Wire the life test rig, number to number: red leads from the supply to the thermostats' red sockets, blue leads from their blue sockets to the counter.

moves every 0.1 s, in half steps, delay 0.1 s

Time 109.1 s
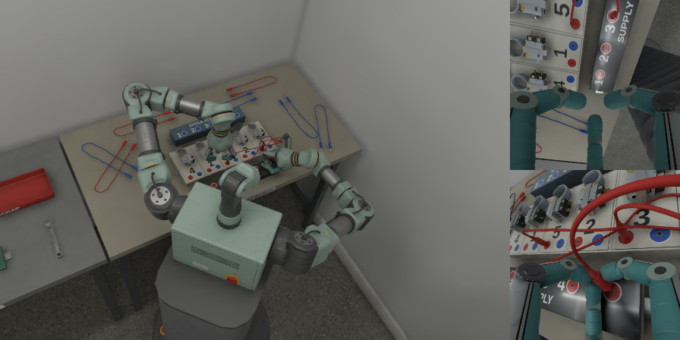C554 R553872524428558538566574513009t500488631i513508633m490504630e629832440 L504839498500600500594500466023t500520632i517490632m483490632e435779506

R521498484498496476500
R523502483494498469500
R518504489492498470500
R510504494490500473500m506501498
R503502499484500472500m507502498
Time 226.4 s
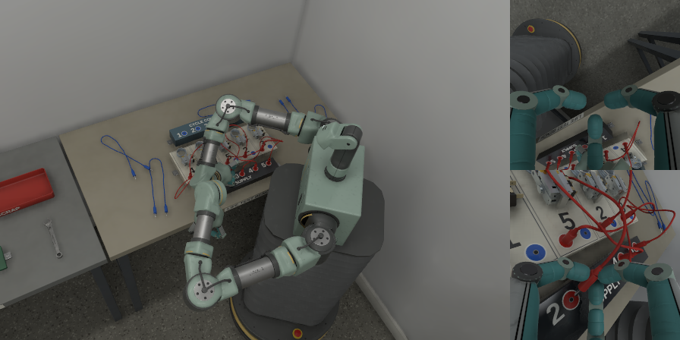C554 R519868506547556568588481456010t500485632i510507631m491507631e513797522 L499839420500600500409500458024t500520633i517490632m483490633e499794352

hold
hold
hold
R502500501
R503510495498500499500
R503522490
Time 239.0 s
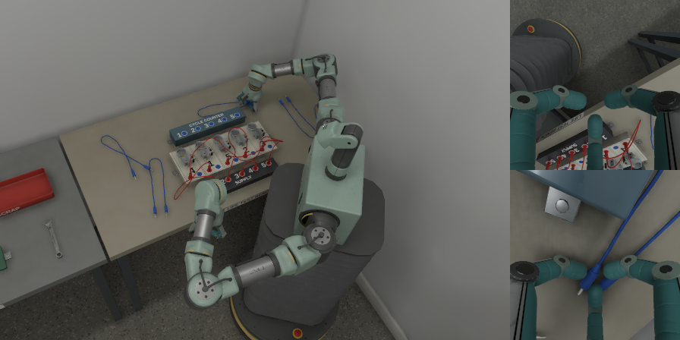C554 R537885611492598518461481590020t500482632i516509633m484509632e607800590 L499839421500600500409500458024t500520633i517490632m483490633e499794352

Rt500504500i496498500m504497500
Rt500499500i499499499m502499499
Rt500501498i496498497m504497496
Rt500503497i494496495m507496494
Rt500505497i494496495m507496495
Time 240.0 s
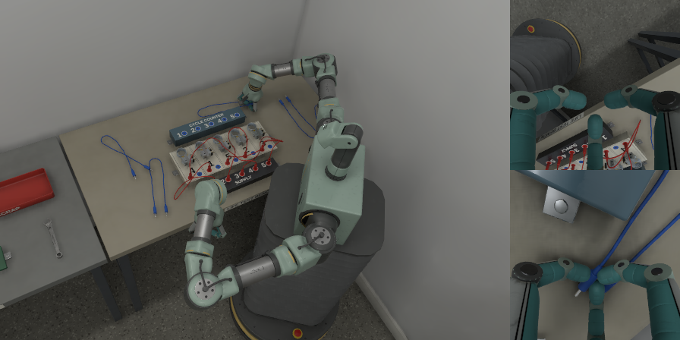C554 R537885611492598518461481590009t500486631i509507631m491507631e607801590 L499839421500600500409500458024t500520633i517490632m483490633e499794352

hold
R502496497t500506497i498495497m502494497
R502488497
R502474497
R501452498
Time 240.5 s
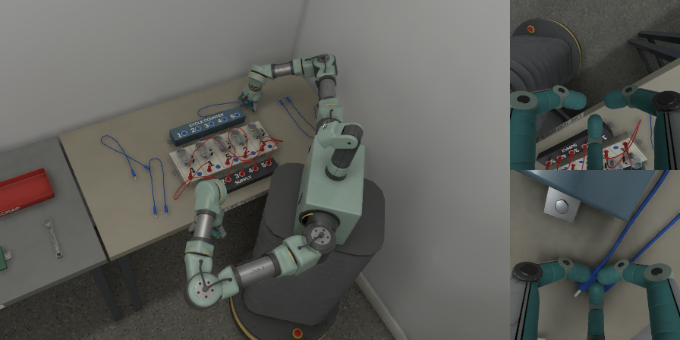C554 R537884611492598518461481590009t500486631i509507631m491507631e607800590 L499839421500600500409500458024t500520633i517490632m483490633e499794352

R501438498
R501448498
R502468497t500505497i498494497m501494497
hold
hold
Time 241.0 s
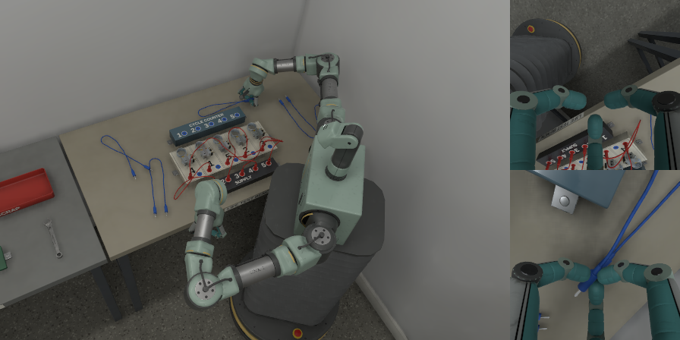C554 R537876611492598518461481590009t500485631i509507631m491507631e609799590 L499839421500600500409500458024t500520633i517490632m483490633e499794352

hold
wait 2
R498466496i499494497m500494498
R493432492500504500500
R477396480505522499500
R461380464509544496500
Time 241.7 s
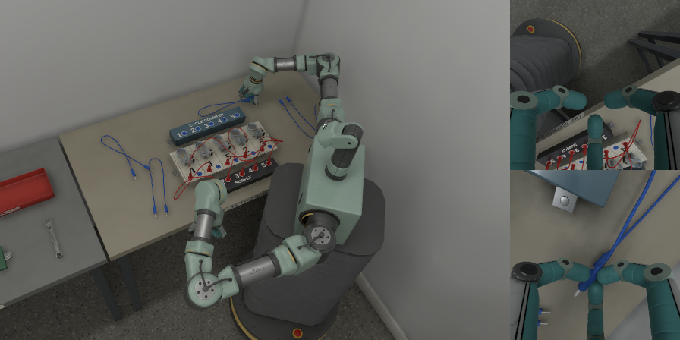C554 R537872611492598518461481590009t500485631i509506631m490507631e610799590 L499839421500600500409500458024t500520633i517490632m483490633e499794352

R444386450518568496500
R434404442523586499500
R431426440529594502500
R431444440534598505500e360470483
R432458441537596507500e361456474
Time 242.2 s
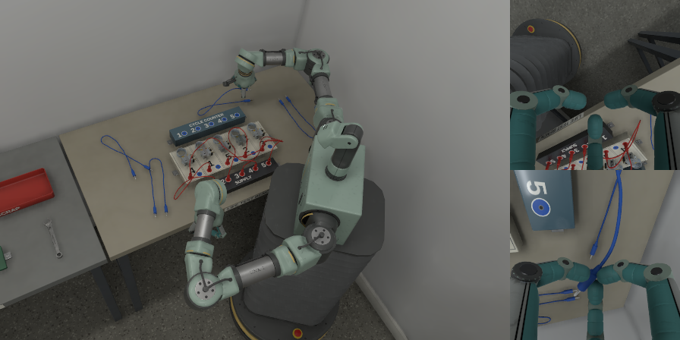C554 R526851602504595530505470595009t500485631i509506631m490506631e594796590 L499839421500600500409500458024t500520633i517490632m483490633e499794352

R433468439541594512500e356446462
R434476442546592517500e360438450
R434484442549590519500e356442437
R434490442553586523500e355444422
R432496441557584525500e354454408
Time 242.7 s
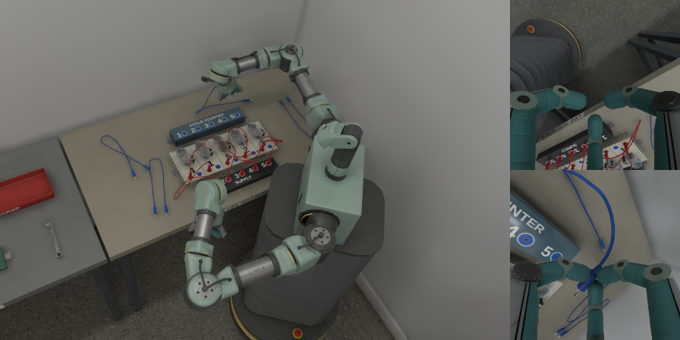C554 R512845590523585548563449559009t500485631i509506631m490506631e565785582 L499839421500600500409500458024t500520633i517490632m483490633e499794352

R431504440561580530500e358474398
R429514439562576533500e359498388
R425528434564572537500e362528378
R423544433566566538500e368552365
R426566435556552532500
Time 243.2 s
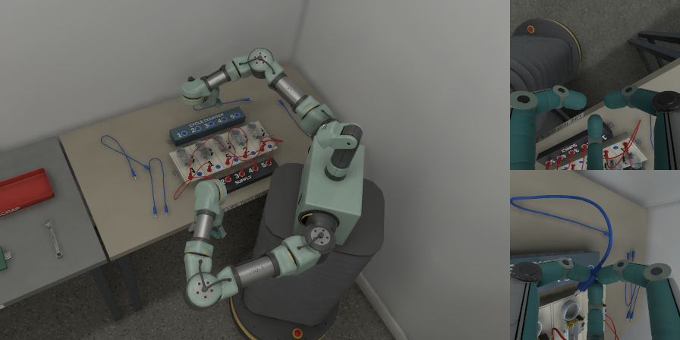C554 R497846579540567562589455491009t500485631i509506631m490506631e537780562 L499839421500600500409500458024t500520633i517490632m483490633e499794352

R436584443542534524500
R457586459524518514500
R476574477
R493548492
hold
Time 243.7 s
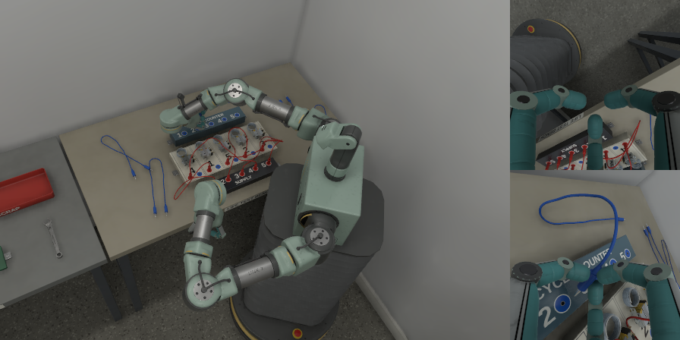C554 R485861568547555569588477458009t500485631i509506631m490506631e520797540 L499839421500600500409500458024t500520633i517490632m483490633e499794352

hold
hold
hold
hold
hold
R503498502
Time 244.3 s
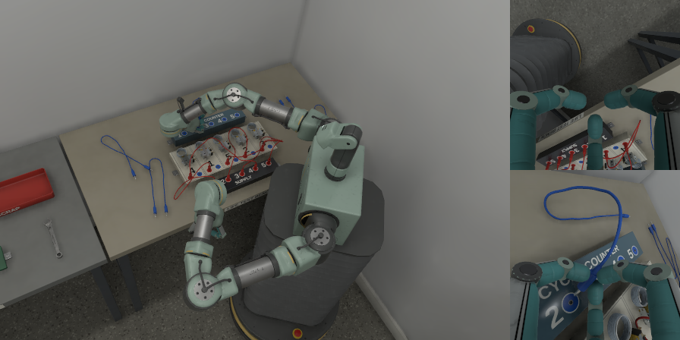C554 R485865568547555569588478458009t500485631i509506631m490506631e519799539 L499839421500600500409500458024t500520633i517490632m483490633e499794352

hold
hold
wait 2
R504498498
R506506494498502503500
R505514487497504505500
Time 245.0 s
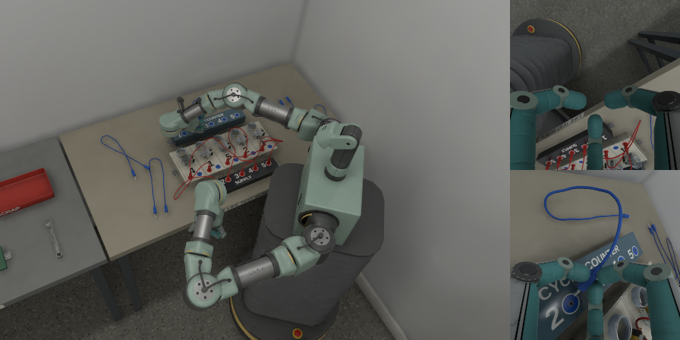C554 R485865568547555569588478458009t500485631i509506631m490506631e519799539 L499839421500600500409500458024t500520633i517490632m483490633e499794352

R506516485
R503512486
R499506486501504505500
R497500485506508510500
R496494479505512519500
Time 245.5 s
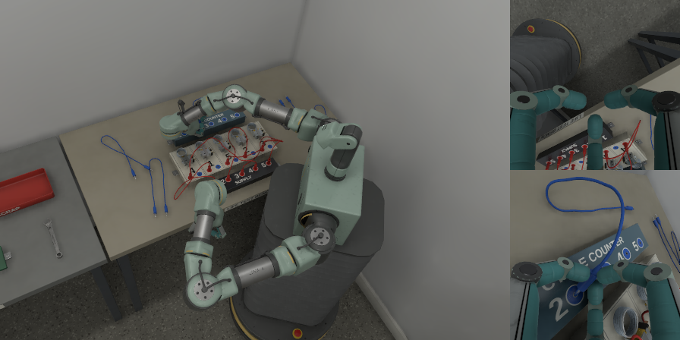C554 R485868565547557567588480456009t500485631i509506631m490506631e519801539 L499839421500600500409500458024t500520633i517490632m483490633e499794352

R493494473501512526500e498492499
R492498470495510534500t500507496i499495498e508484518
R492502470488508537500e517490535
R494504478484504532500e524494543
R497504489480502523500t500507496i491497495m506498496
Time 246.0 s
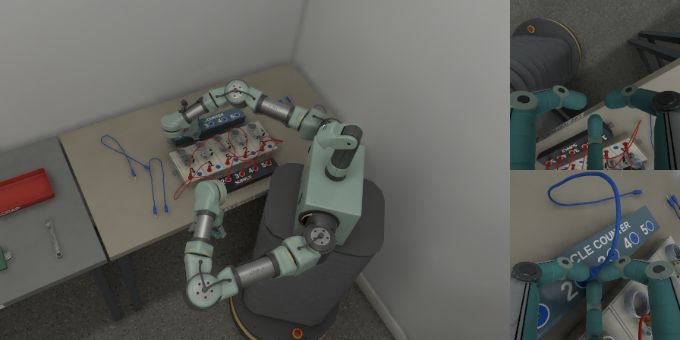C554 R482868560539567563586498450010t500485632i513505632m490503630e520798542 L499839421500600500409500458024t500520633i517490632m483490633e499794352

R501502498473502519500
R503500502466500520500
R507500504462500522500
R507502504458500525500
R508502502458500525500
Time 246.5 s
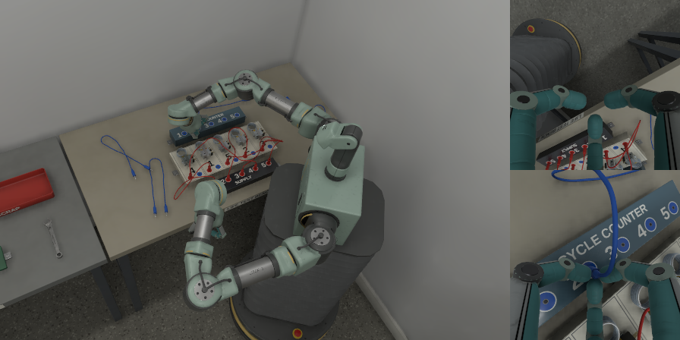C554 R482869559528584547586500449007t500486631i511508632m494503628e528798554 L499839421500600500409500458024t500520633i517490632m483490633e499794352

R508500502458500525500
R506500501458500525500
R504502500458500525500
R503502502458500525500
R501500505461500524500
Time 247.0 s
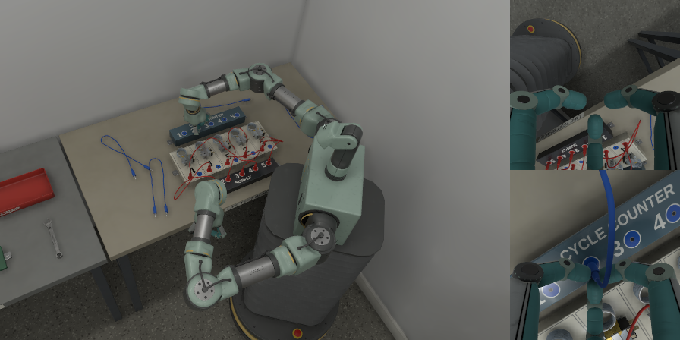C554 R482869559511597520586500449007t500486632i511508631m493504628e541801568 L499839421500600500409500458024t500520633i517490632m483490633e499794352

R502500508468500521500
R501500510476500514500
R502500508486500508500
Ri494494496
hold
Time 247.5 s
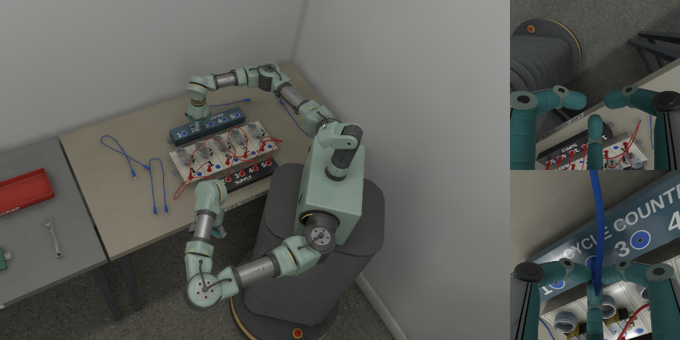C554 R481869560500600501586500449007t500487631i510508631m493504629e550805575 L499839421500600500409500458024t500520633i517490632m483490633e499794352

hold
hold
Rt500502499i497497499m502499499
R501498503t500501500i499500500m501500500
Rt500498500i501501500m499501500
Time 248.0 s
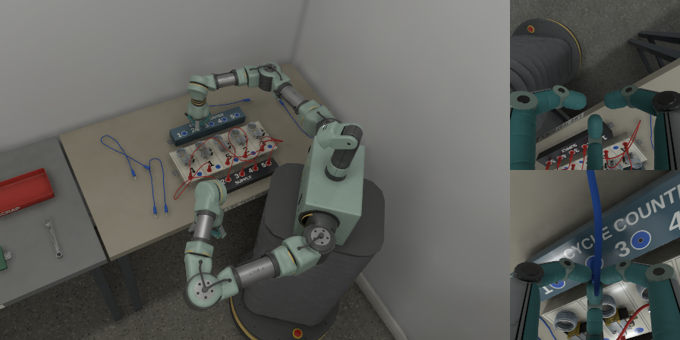C554 R481869560500600500586500449007t500487631i510508631m493504629e551805575 L499839421500600500409500458024t500520633i517490632m483490633e499794352

R502496504i502501500m498501500
R503486502
R503476502t500503501i503498501m496502504
R503478499t500503499i497496498m502500501
Rt500503499i496496498m503499500
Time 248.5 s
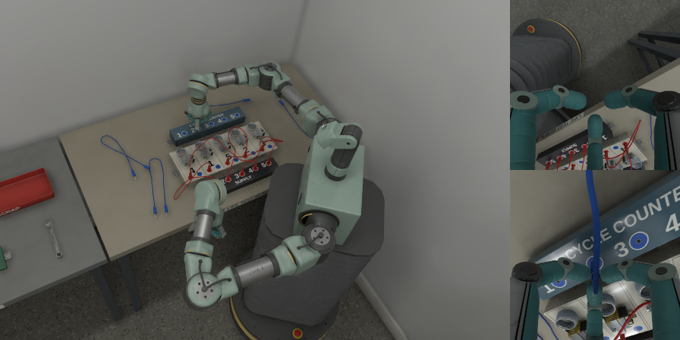C554 R481867560500600500586500449011t500486632i512508632m489506631e551804575 L499839421500600500409500458024t500520633i517490632m483490633e499794352

R502492497t500503498i494496497m505497497
Rt500501501i500500502m499500502
Rt500504498i496497497m505497497
R501498498t500507496i492495494m509495494
R501504498t500508496i490494493m510494493
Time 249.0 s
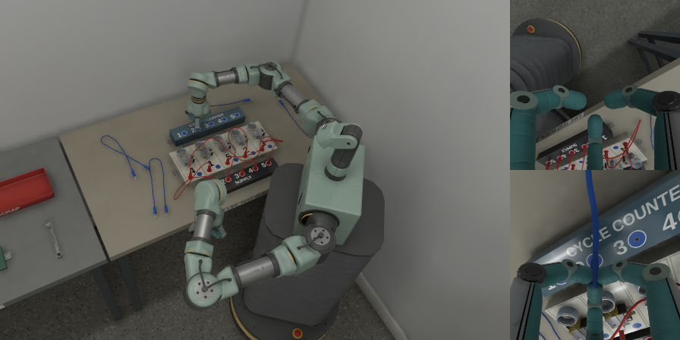C554 R481866560500600500586500449002t500490631i508505630m493504630e551803575 L499839421500600500409500458024t500520633i517490632m483490633e499794352

R503508499i491495494
R504516498t500507496m510494493
R504522498t500506497i492495495m509495495
R503528499t500504498i494496497m506496496
R502528501t500503499i496497498m504498498
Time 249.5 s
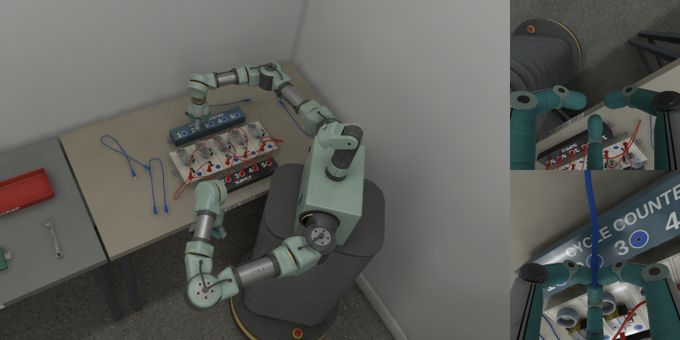C554 R481867560499600500586501449002t500491631i508505630m493504630e551804575 L499839421500600500409500458024t500520633i517490632m483490633e499794352

Rt500501500i498498499m503498499
Rm502499499
Rm503498499
Rt500503499i495496497m505496497
Rt500505498i492495496m508495496
Rt500506497i491494494m509494494
R504512500t500504498i493495496m507495496
R504502500500500500500t500494501i503501500m497501500
R503494499t500483503i514507502m485508502
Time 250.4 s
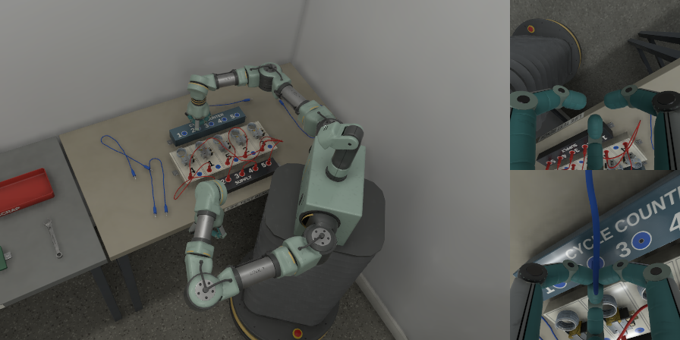C554 R481868560499600500586501449003t500490630i509506630m493505630e550805575 L499839421500600500409500458024t500520633i517490632m483490633e499794352

R503490499t500479504i518510503m481511503
R503480499t500483504i517510503m481510503
R505470499t500492501i509505501m491505501
R504450498t500507499i496498500m504497500
R504428498i494497500m505498500
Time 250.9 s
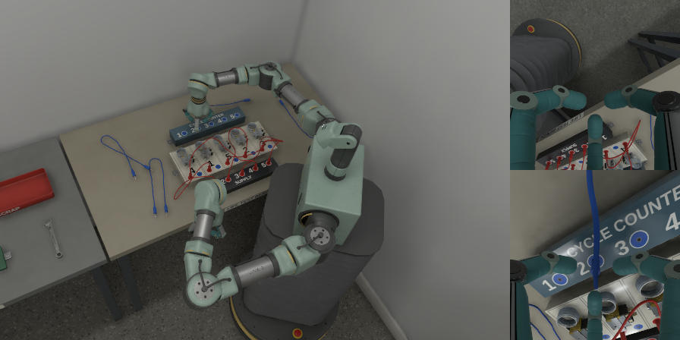C554 R481866560499600500586501449045t500469634i527515633m474515633e551804575 L499839421500600500409500458024t500520633i517490632m483490633e499794352

R501402498t500508499i495497500m505498500
R501382498t500505500i495497500m505497500
R501380498t500500499i497498499m503498499
R504396498t500506495i489493493m511493493
R504428498t500500498i497498498m503498498
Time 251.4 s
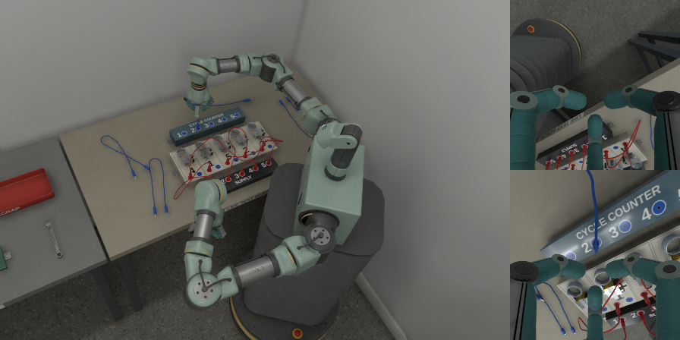C554 R481845560499600500586501449027t500479632i519511632m481511632e551793575 L499839421500600500409500458024t500520633i517490632m483490633e499794352

R504460498t500507496i489494493m511494493
Rt500498503i503502504m497502504
Rt500502500i496498499m504498499
Rt500496503i506504505m494504505
hold
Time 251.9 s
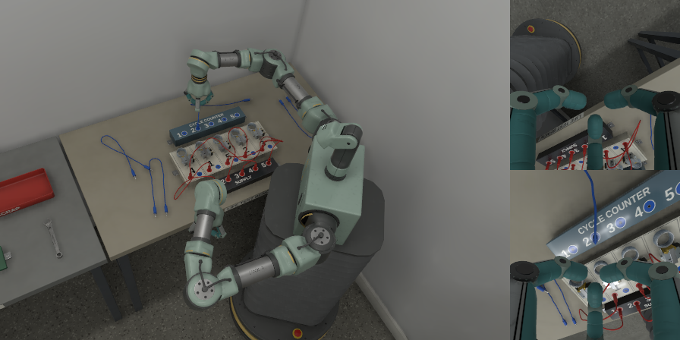C554 R481839560499600500586501449015t500482631i512507630m488507630e551788575 L499839421500600500409500458024t500520633i517490632m483490633e499794352

Rm495503503
Rt500499501
hold
R502496497
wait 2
B501501496
B504506485
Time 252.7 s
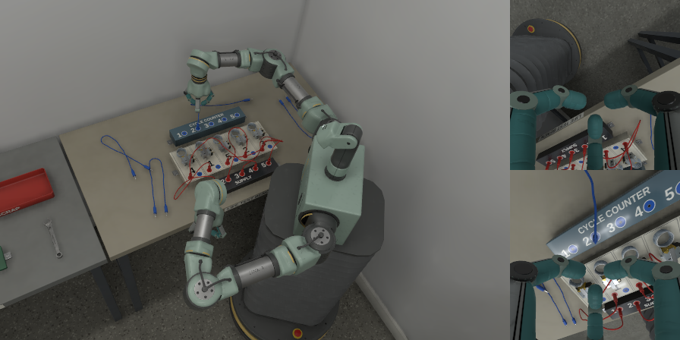C554 R481839560499600500586501449024t500480633i517510633m483510633e551788575 L499839421500600500409500458024t500520633i517490632m483490633e499794352

R501498498 B509512469
B515517454
B519521442
B521524433
B522526429
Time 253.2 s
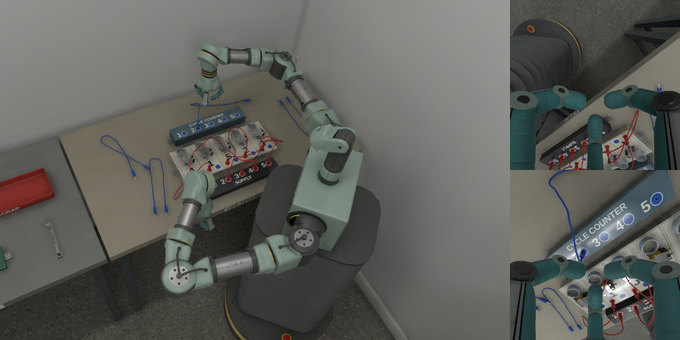C554 R492839570499600500577501437024t500480633i517510633m483510633e560788574 L488839430500600500404500473024t500520633i517490632m483490633e481794360

B523525429
B521523433
R504496500498500499500 B518520442
R504498500 B514517454
B510512469
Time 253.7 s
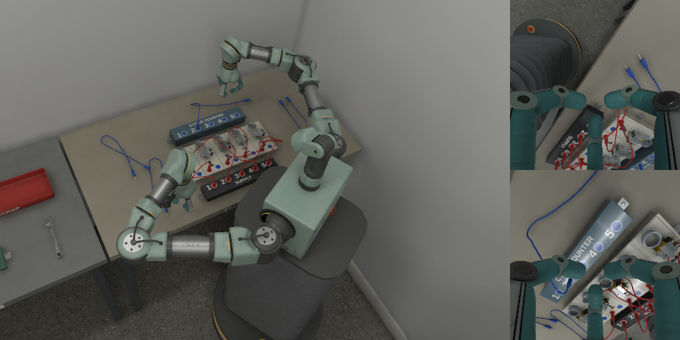C554 R511839583500600500560500420024t500480633i517510633m483510633e580788571 L475839448500600500400500496024t500520633i517490632m483490633e451794383

B505506485
hold
hold
hold
hold
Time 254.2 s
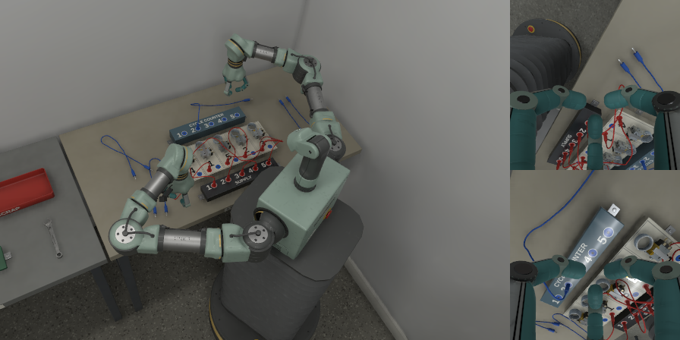C554 R515838585500600500557500418024t500480633i517510633m483510633e584788570 L473839451500600501400500500024t500520633i517490632m483490633e444794389

hold
hold
hold
hold
hold
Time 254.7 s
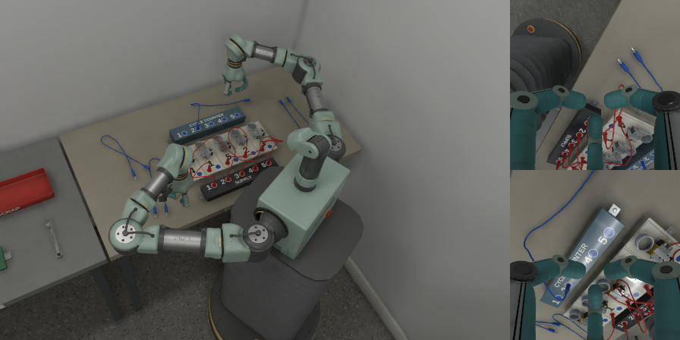C554 R515839585500600500557500418024t500480633i517510633m483510633e584788570 L473839451500600500400500500024t500520633i517490632m483490633e444794389

R518502517500468500500
R534510538500434500500
R546516553500406500500
R550520558502394501500
R551522559502390501500
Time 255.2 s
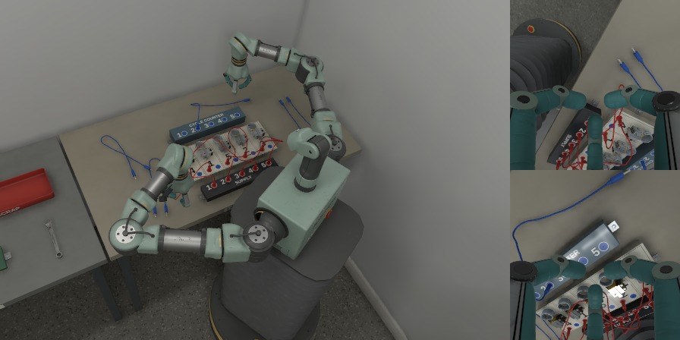C554 R520841591500600499582499443024t500480633i517510633m483510633e586787570 L473839451500600500400500500024t500520633i517490632m483490633e444794389

R551524559502386501500
R551528559500386500500
R551536559500386500500
R553546560500386500500
R554558563502388501500
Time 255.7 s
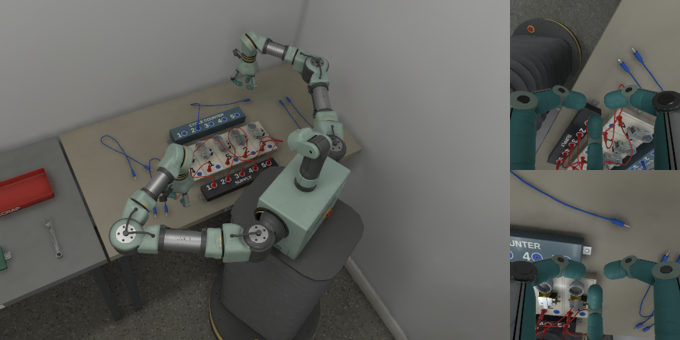C554 R530847605500600499598500521024t500480633i517510633m483510633e592788571 L473839451500600500400500500024t500520633i517490632m483490633e444794389

R556580564502402501500
R551596559502420501500
R538598542502450501500
R523582525502474501500
R509552508
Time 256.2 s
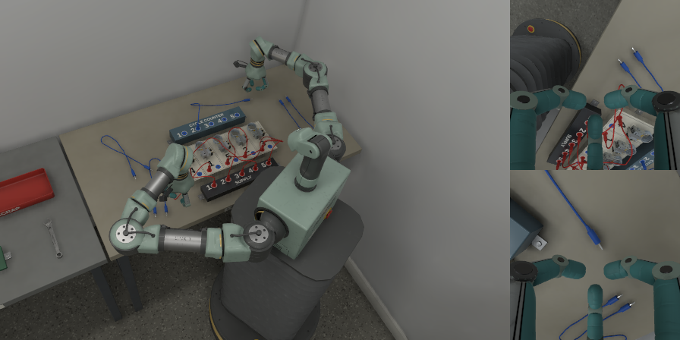C554 R540865617500600499570501572024t500480633i517510633m483510633e594795571 L473839451500600500400500500024t500520633i517490632m483490633e444794389

hold
hold
hold
hold
hold
R490512494501500498500
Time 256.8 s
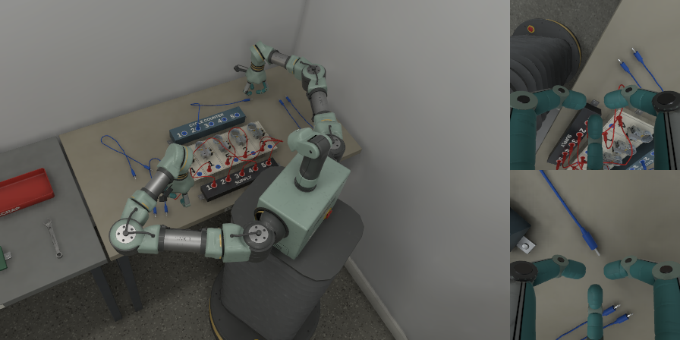C554 R541870618500600500568500573024t500480633i517510633m483510633e593799571 L473839451500600500400500500024t500520633i517490632m483490633e444794389

R476530489501498498500
R465550485
R462560485500498500500
R470558488
R483550490
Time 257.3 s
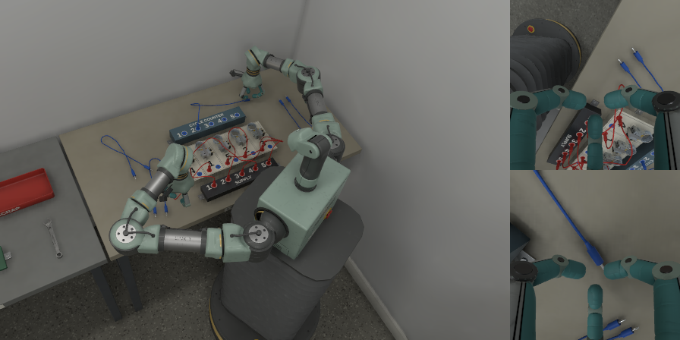C554 R536878616500600500568500574024t500480633i517510633m483510633e588803571 L473839451500600500400500500024t500520633i517490632m483490633e444794389

R492534493
R500522496t500505500i496498500m504498500
R500510496t500506500i496497500m504497500
R502504497i496497500m504497500
Rt500504500i496497500m504497500
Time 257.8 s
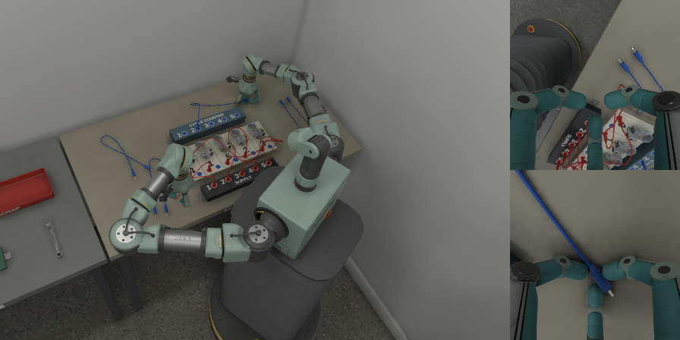C554 R534885616500600500567500574018t500483633i515509633m485509633e585807570 L473839451500600500400500500024t500520633i517490632m483490633e444794389

Rt500499500i499499500m501500500
Rt500501498i496498497m503498497
Rt500503497i493496495m506497495
Rt500505497i492495495m508497495
R502500497m507497496
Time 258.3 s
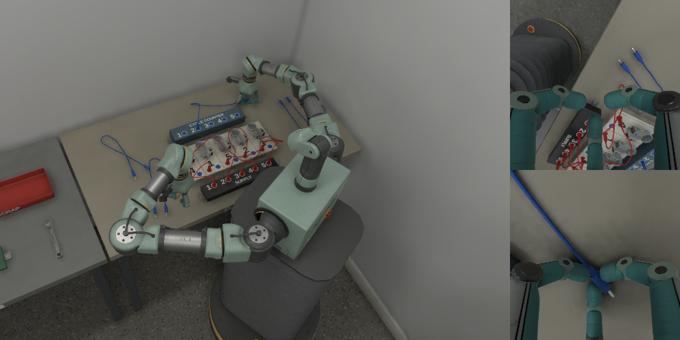C554 R533886616500600500567500574012t500486631i513507631m487506631e584808570 L473839451500600500400500500024t500520633i517490632m483490633e444794389

hold
hold
Rt500504498m507498497
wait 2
R502498497
R502490497
R502476497
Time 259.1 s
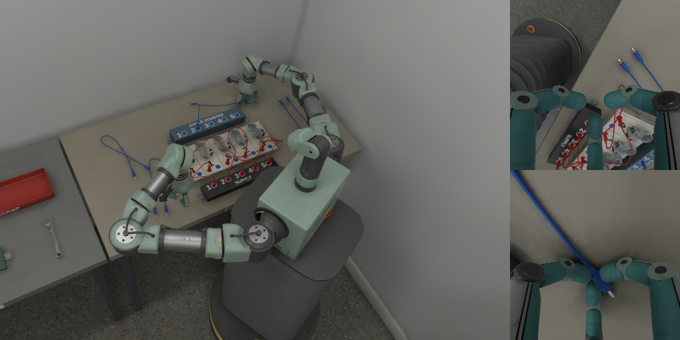C554 R533886616500600500567500574010t500487631i513507631m489504631e584808570 L473839451500600500400500500024t500520633i517490632m483490633e444794389

R502454497i492495495
R502436497
R501446494i491495495
hold
hold
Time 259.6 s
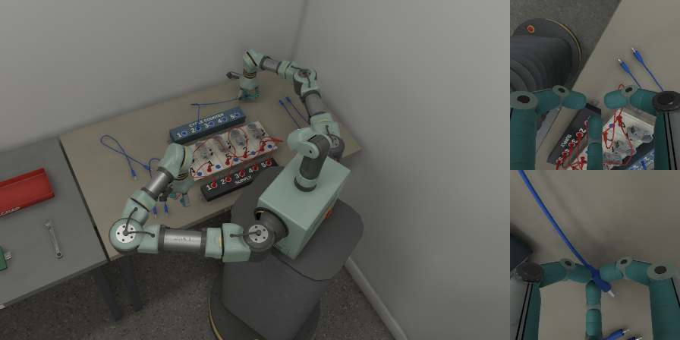C554 R533878616500600500567500574010t500487631i513507632m489504631e586803570 L473839451500600500400500500024t500520633i517490632m483490633e444794389

hold
R501496498
hold
R503478495
R502448488
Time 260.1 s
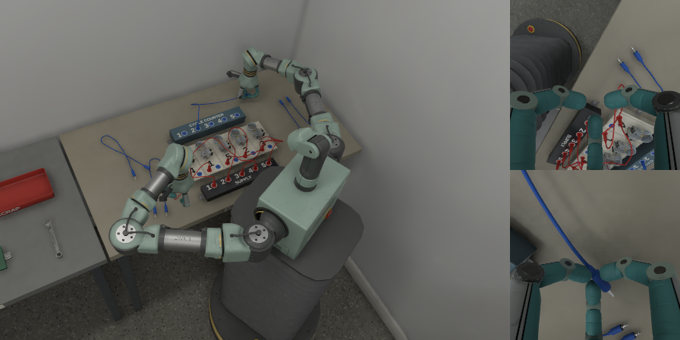C554 R534877616500600500567500574010t500487631i513507632m489504631e586802570 L473839451500600500400500500024t500520633i517490632m483490633e444794389

R505414475505514496500
R508392454508538491500
R510392434513562485500
R512408422519580483500
R513428420524590482500
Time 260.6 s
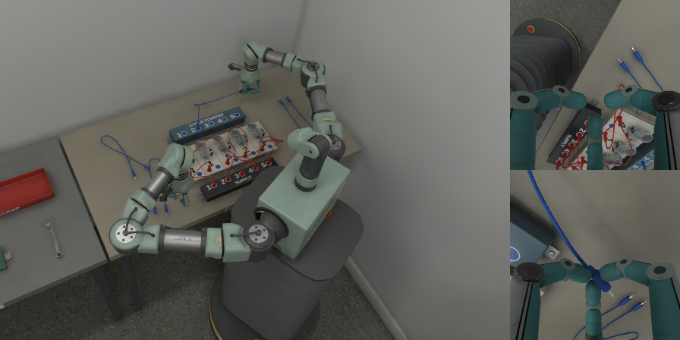C554 R535861610504600503579494561010t500487631i513507632m489504631e592793571 L473839451500600500400500500024t500520633i517490632m483490633e444794389

R513444420530598483500
R513456420534600485500
R513466420539600488500
R513472420543598490500
R513478420546598492500i491495493
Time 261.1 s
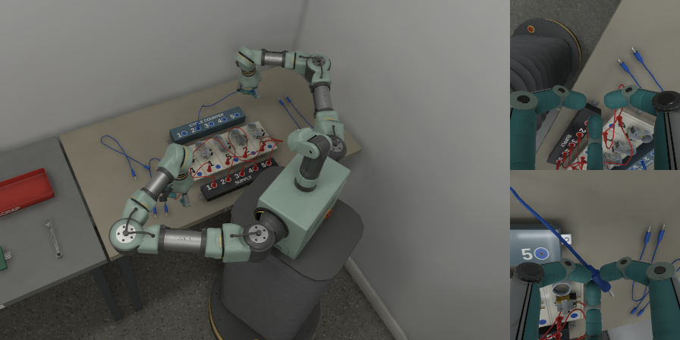C554 R538850594522596516597478496010t500487631i513507632m489504631e594786570 L473839451500600500400500500024t500520633i517490632m483490633e444794389

R513482420550596496500
R511488419554594498500e448478491
R511492419557592500500e441468487
R513496420561590502500e429464483
R515500421564586504500e426472481
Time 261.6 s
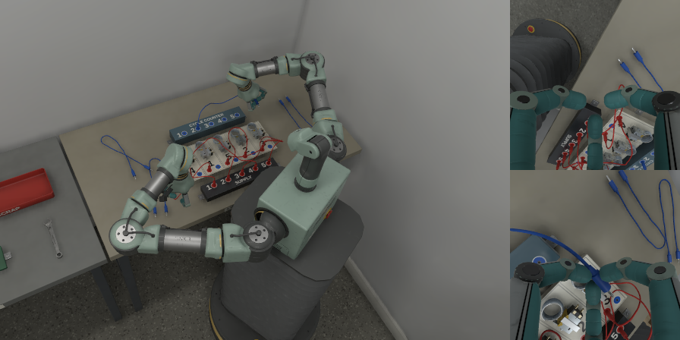C554 R541847578540587528570491429010t500487631i513507632m489504631e586782569 L473839451500600500400500500024t500520633i517490632m483490633e444794389

R515502421565582507500e422480479
R514508423566576510500e423484477
R513510425566570510500e420492475
R515516426565566512500e418506474
R515520426567562513500e416512470
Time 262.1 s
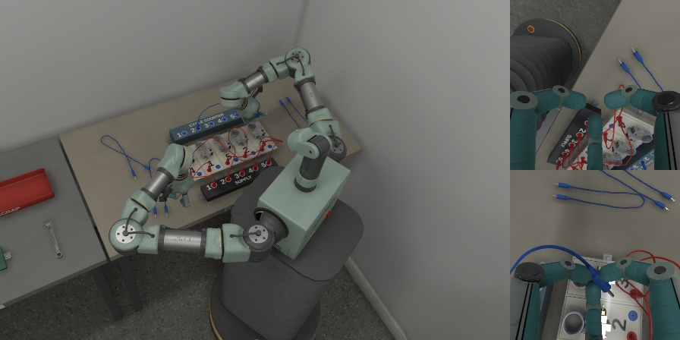C554 R544848562556574538520533408010t500487631i513507632m489504631e572777565 L473839451500600500400500500024t500520633i517490632m483490633e444794389

R516528424568558514500e411518466
R515536421566554514500e411532466
R515550421559546513500m506500498e418554470
R516568424547534511500t500504498i491495495m507498496e426580472
R515580437531522506500e440582475
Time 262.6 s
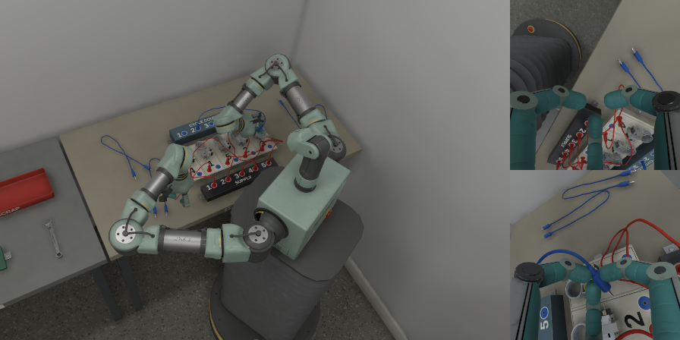C554 R547854547566560545481572433010t500487631i513507632m489504631e554781558 L473839451500600501400500500024t500520633i517490632m483490633e444794389

R511578456516512504500e456574477
R508560474
R504536489
hold
R503502499
